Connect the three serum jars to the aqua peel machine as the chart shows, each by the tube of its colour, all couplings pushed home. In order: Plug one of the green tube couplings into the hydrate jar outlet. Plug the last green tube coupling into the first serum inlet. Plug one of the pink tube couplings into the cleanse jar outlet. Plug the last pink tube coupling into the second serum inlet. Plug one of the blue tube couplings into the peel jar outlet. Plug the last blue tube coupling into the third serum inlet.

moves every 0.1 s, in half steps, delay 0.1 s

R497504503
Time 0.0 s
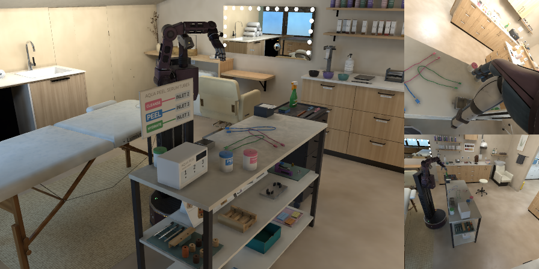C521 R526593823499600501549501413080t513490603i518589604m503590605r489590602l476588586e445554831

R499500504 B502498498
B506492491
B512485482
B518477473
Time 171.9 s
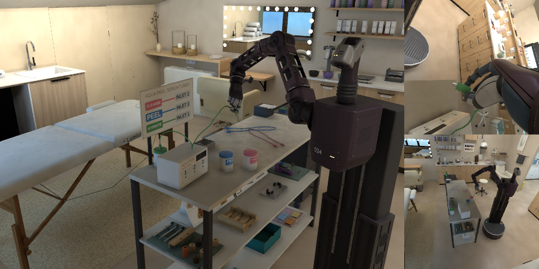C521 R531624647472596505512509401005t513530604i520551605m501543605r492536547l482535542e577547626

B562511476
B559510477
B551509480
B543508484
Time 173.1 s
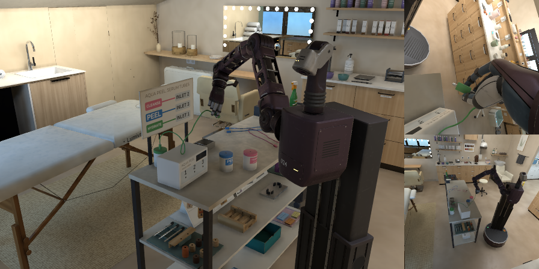C521 R514623634473596507503509400005t513530604i520551605m501543605r492536547l482535542e556547607

hold
hold
hold
hold
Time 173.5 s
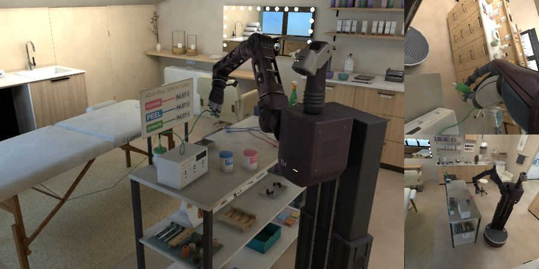C521 R514623634473596508503509400005t513530604i520551605m501543605r492536547l482535542e556547607

R500508490500490500500
R500518482500476500500
R500536471500458500500
R500550461498442498500
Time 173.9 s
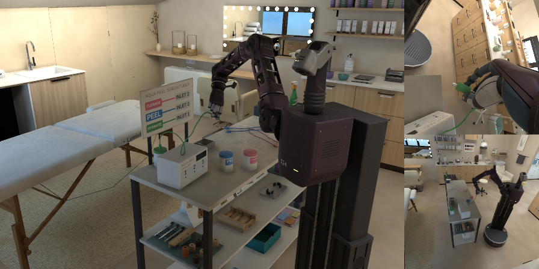C521 R514628630472596502523509403004t513530604i520551605m501542605r492536547l482535542e555548608

R502560453498430498500
R500562451498426498500
R501562449498424500500
R501562449498424498500
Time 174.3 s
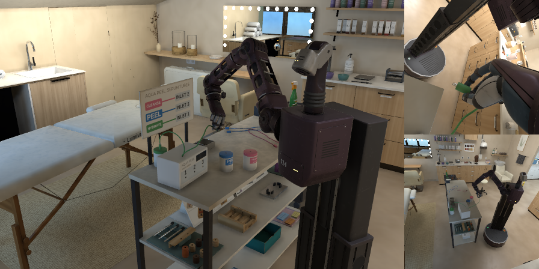C521 R515641621476596487568507427004t513530604i520551605m501542605r492536547l482535542e549553612

R501564449498424498500
R499564449498424498500
R499564449498424500500
R501564449498424500500e445530499
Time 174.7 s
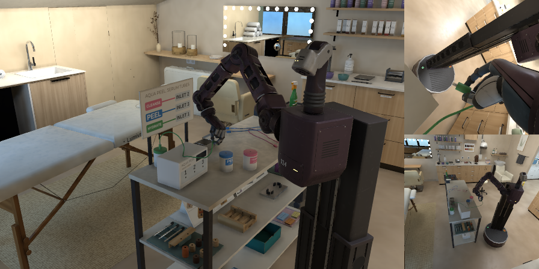C521 R515652612485596477593506465004t513530604i520551605m501542605r492536547l482535542e540559613

R500560451498428500500
R500556453500434498500
R500542463500448500500
R501528476500466500500
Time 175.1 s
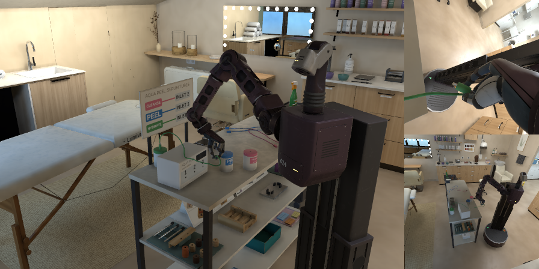C521 R515664603498596473599505509004t513530604i520551605m501542605r492536547l482535542e530565612

R501514486500482500500
R501504494500494500500
hold
hold
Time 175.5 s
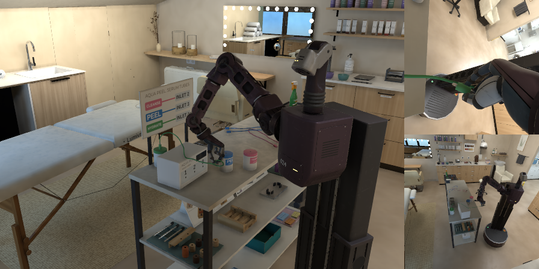C521 R515665602500596472598505517004t513530604i520551605m501542605r492536547l482535542e528566612

hold
R491498494499496504500
R478496489500492510500
R457494481500484520500
R440492473500478529500
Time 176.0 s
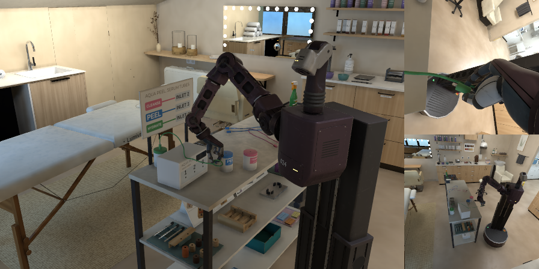C521 R511665600495596472597511523004t513530604i520551605m501542605r492536547l482535542e528566612

R427490468499472535500
R423490467498470536500
R420494471500468537500
R425502478501466535500
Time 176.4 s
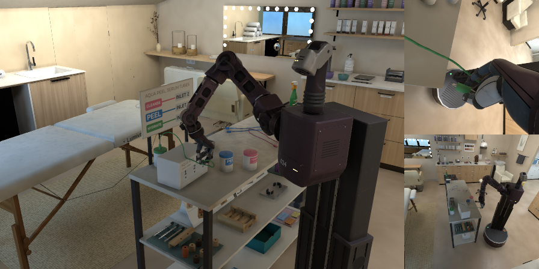C521 R497663595481593469587531539004t512530604i521551605m501542605r492536547l482535542e527565610

R434518492502466531500
R447532507504466528500e480520498
R474542527506468522500e485518501
R499542543507470516500t501508496
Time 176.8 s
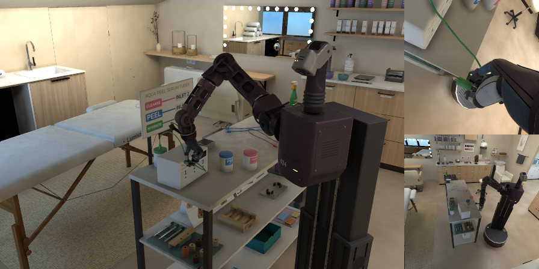C521 R484669595470589464566546560000t513541600i520546603m503536601r492536547l482535542e524568610

R525538556507474514500t501507497m501497499
R544532564508476512500
R553528567506478511500t499494505i500500502m502503504r500498509l501498508
R557526567506478509500t499494504m501502503
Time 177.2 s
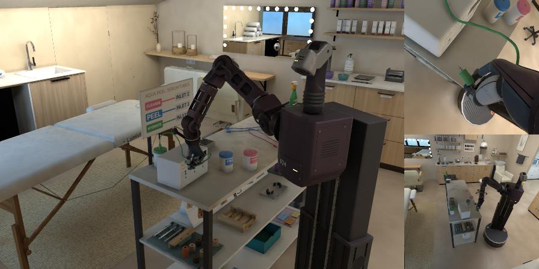C521 R489675606469588463552548571000t514541600i520546604m504536602r492536547l482535542e526568612

R554524565506480509500t499496503i500498501
R549522559507482508500t498501501i500495500
R538516543505488507500i500494499
R525510528503492505500t498502501i500493499
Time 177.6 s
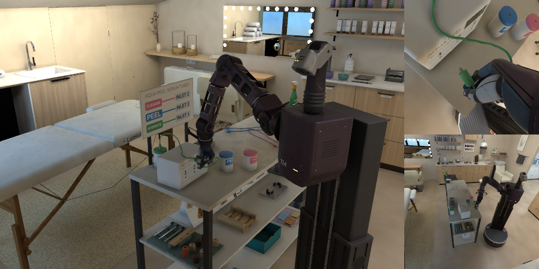C521 R499680619469587462539549578000t514538604i521546606m505537604r492534556l482533550e528568613

R512504511t499504498i498494498m500498499
R503502503502498500500t500512494i497491496m499495497r500500498l500500498
R502500498t500517493i496488495m499493496
Rt500510496i498492497m500497498r500500497
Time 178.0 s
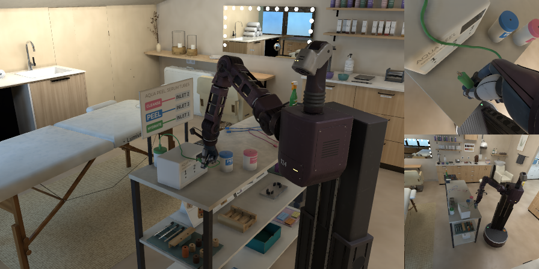C521 R502681621468587461536548580000t514539604i521544606m504536604r492534555l482533549e529569614

Rt500509498l501500498
Rt500509497r500500498
Rr500500498l501500498
Rr500500498l500500498
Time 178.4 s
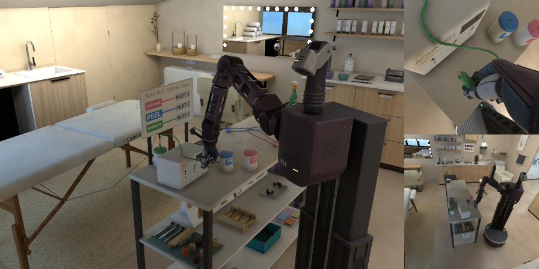C521 R502681622468587462536548580000t514540605i521544606m505537604r492534552l483533547e529568614

Rr500500498l500500498
Rr500500498l500500498
hold
Rr499501498l500501498
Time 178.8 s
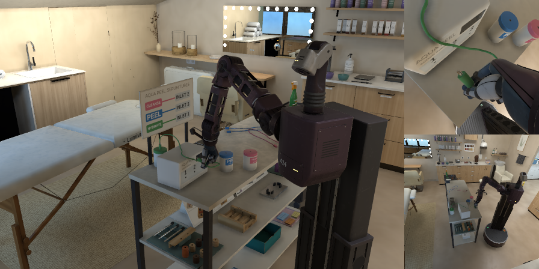C521 R502681622468587462536548580000t514539605i521544606m505537604r492534550l483533545e529568614

hold
hold
R500508498505490497500
R500518500511478494500r500501499l500501499
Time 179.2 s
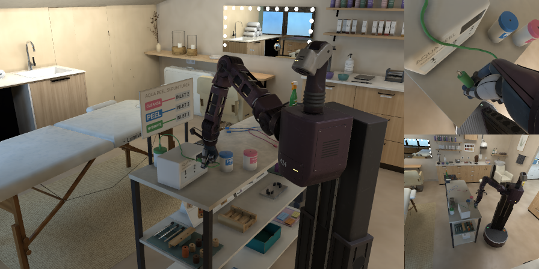C521 R502681622469587462536548580000t514539605i521544606m505537604r491535548l482534543e529569614

R500532502520460492500
R497542503527446489500
R497550503531438488500t500511496i497491497m500496498r500501499
R497552503534436487500t500513495m499495498
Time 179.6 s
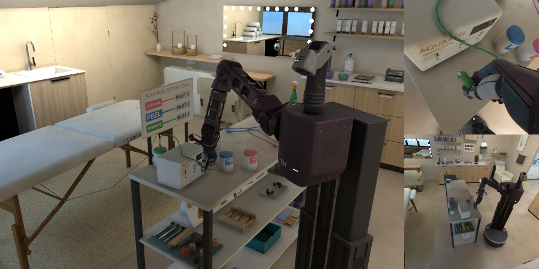C521 R502688623485594468512534593000t514539605i521544606m505537604r492535547l482535543e528578618

R499554504533438489500t500515494i496489496m499494497
R501556504532442493500t500517492i496488495m499493496
R503560505531452498500t501519492i496487495
R503560505528462504500t502521490i496486494m499492495
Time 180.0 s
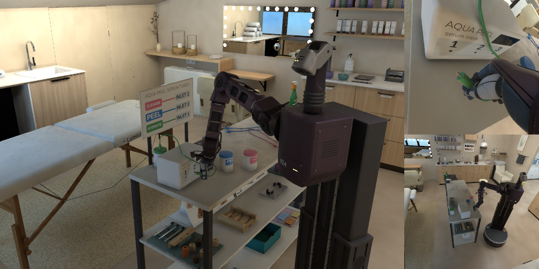C521 R502701625502599489471511595000t514540604i521544606m504536604r492536547l482535542e527592622

R503556503522476505500
R502546500513486505500
R500532498t500517492i494491496m499494496
R500518498t500514494i495492497m499496497l499500500
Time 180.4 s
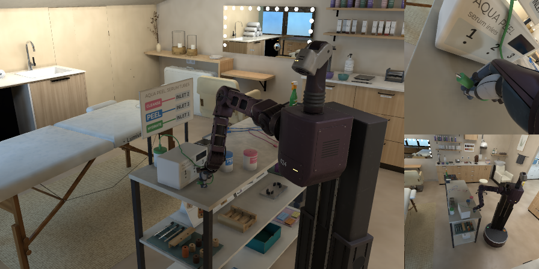C521 R503710626500600500459500591000t515540604i523542605m505536604r492536547l482535542e529605625

R500508498t499508497i496495498m500500499r500500501l500499501
Rt499496500i499502499m501509501r500498505l501499503
Rt498488500i498507499m501515502l501498506
Rt498486500i499508499m501516502r500498507l500499504
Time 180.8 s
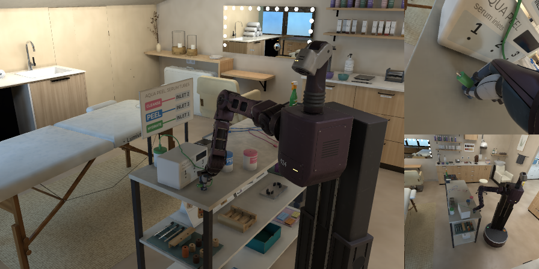C521 R502712626500600500459500591000t514540603i521547606m505540603r492534550l482534545e530607625

Rt498486501m500514502
Rt499493500i500502500m499505500l500500501
Rt500498500m499500500l500500501
Rt500494500i499506500m500505500
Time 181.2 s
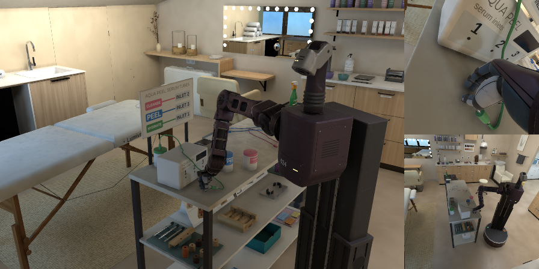C521 R502712626500600500459500591013t513527604i520552605m505553605r492533555l482533548e530607625

Rt500494500l500500501
Ri500506500l501500501
hold
Rl501500501
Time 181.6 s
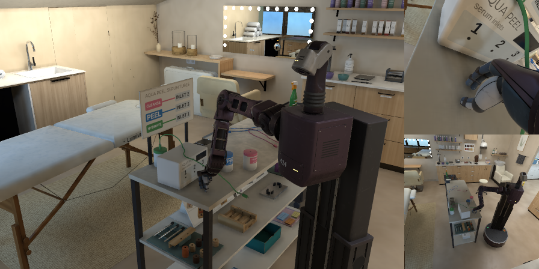C521 R503712626500600500459500591024t513521604i520558605m505558605r492533555l482533549e530607625

Rl500500501
hold
hold
hold
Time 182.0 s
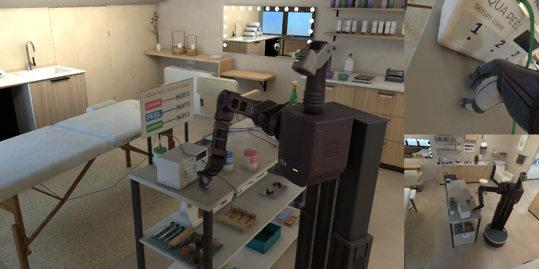C521 R503712626500600500459500591025t513521604i520559605m505558605r492533555l482533550e529607625

hold
hold
hold
hold
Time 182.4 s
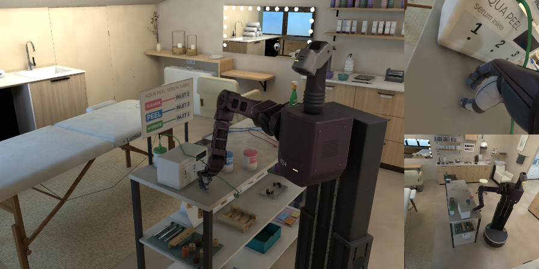C521 R503712626500600500459500591025t513521604i520559605m505558605r492533555l482533550e529607625

hold
hold
hold
hold
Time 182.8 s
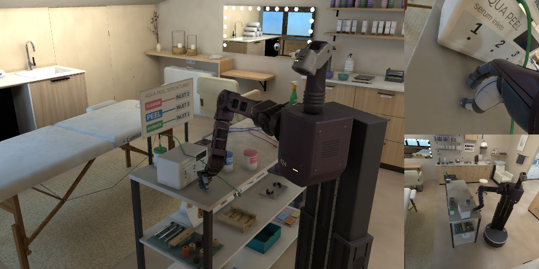C521 R503712626500600500459500591025t513521604i520559605m505558605r492533555l482533550e529607625

hold
hold
hold
hold
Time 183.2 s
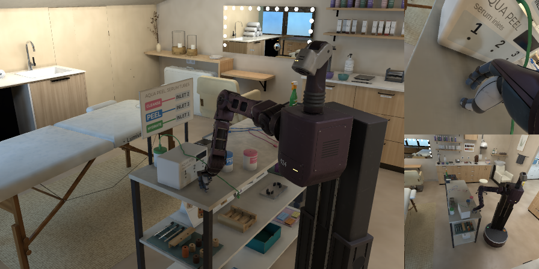C521 R503712626500600500459500591025t513521604i520559605m505558605r492533555l482533550e529607625

hold
hold
hold
hold
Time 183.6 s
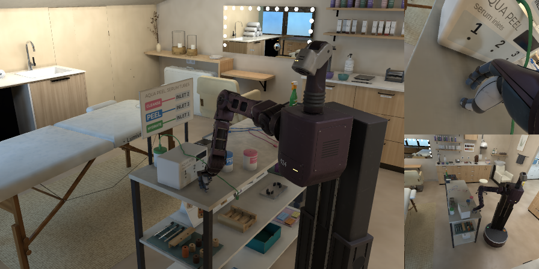C521 R503712626500600500459500591025t513521604i520559605m505558605r492533555l482533550e529607625

hold
hold
hold
hold
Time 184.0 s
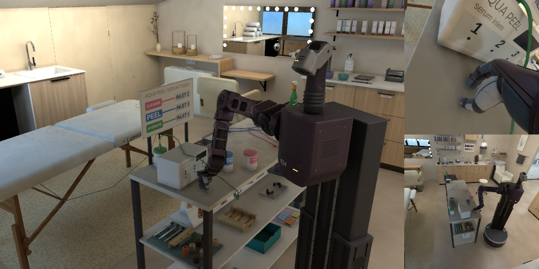C521 R503712626500600500459500591025t513521604i520559605m505558605r492533555l482533550e529607625

hold
hold
R501484496498502498500t500495500i500504500m500505500
R502464492493506496500
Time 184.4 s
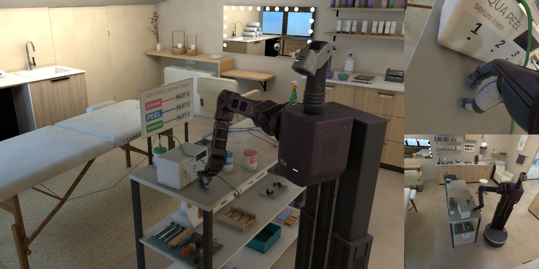C521 R503711626500600500459500591025t513521604i520559605m505558605r492533555l482533550e529606625

R501434484487514493500
R503414476479520491500
R503410468472528488500e479384463
R505420458465534484500
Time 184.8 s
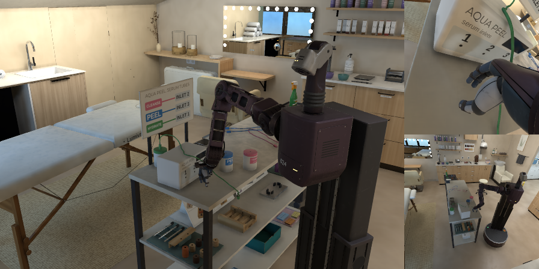C521 R503698623504599489469511594034t512516604i520563605m505563605r492533555l482533550e526587620

R507442446459540481500
R507462438453544480500
R506480432451548479500e490474479
R506490426451548479500e510502508
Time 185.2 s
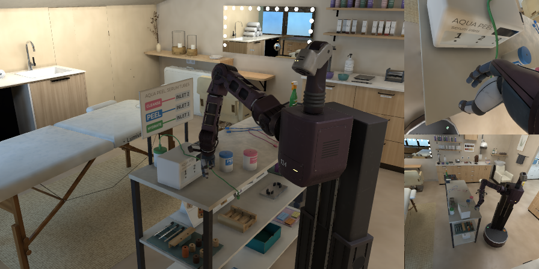C521 R505688611509591461499540592034t512516604i520563605m505563605r492533555l482533550e523575613

R510500422449548479500
R516510417449548479500
R514522415447548479500
R514530415449546479500
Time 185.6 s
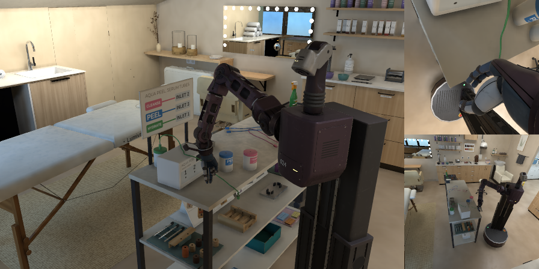C521 R507688596502572431533564569034t512516604i520563605m505563605r492533555l482533550e528582620

R514536417453544482500
R514538425459540483500
R511534441468532487500
R506524460477522491500
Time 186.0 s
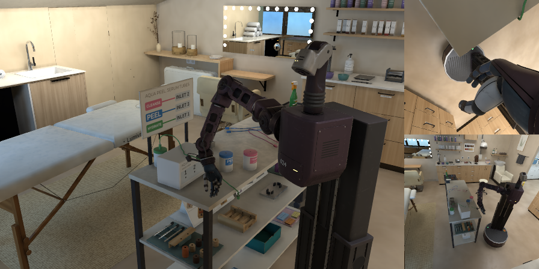C521 R509694580487549414558575533034t512516604i520563605m505563605r492533555l482533550e530597625

R504512480489510496500
R502504492
hold
hold
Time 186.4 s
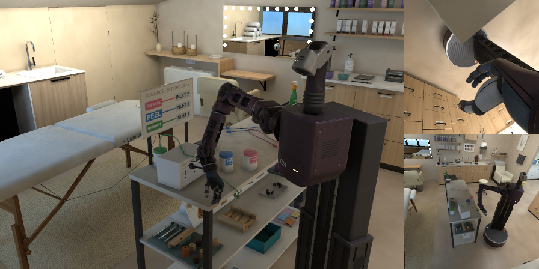C521 R509696576482542411562575524034t512516604i520563605m505563605r492533555l482533550e530600625

B500500498
B501499492
B502498483
B504497473
B505497464
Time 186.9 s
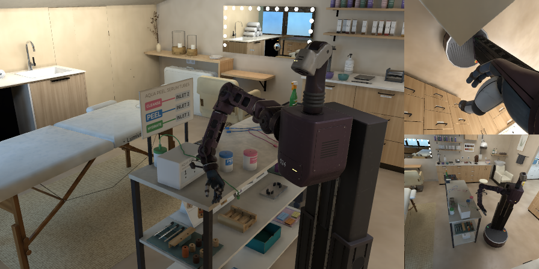C521 R510696580479542412562575522034t512516604i520563605m505563605r492533555l482533550e534600629

B506496456
B507495448
B508494442
B509493435
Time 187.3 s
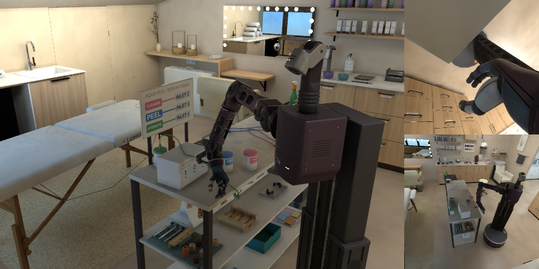C521 R515696592467542416565575513034t512516604i520563605m505563605r492533555l482533550e546600638

B509493430
B510492425
B510492422
B511492420
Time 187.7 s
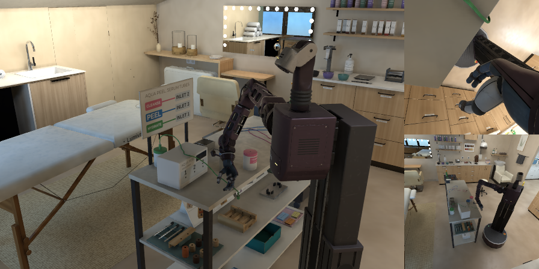C521 R526696610450542425566575499034t512516604i520563605m505563605r492533555l482533550e567600648

B511491417
B511491417
B511491417
B510492419
